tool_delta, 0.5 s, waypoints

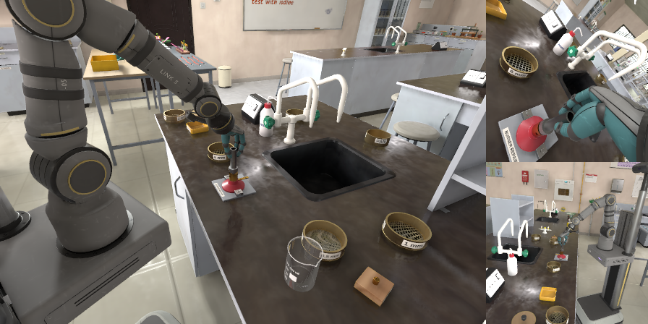R -23 377 667, -1 100 -1, 67 2 74, 12, tips 13 27 104, 19 52 104, 5 52 105. Camera 503, 1 52 85, 100 -2 0

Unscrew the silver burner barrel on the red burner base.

R501502496499499401488t499514495i499494498m500495498
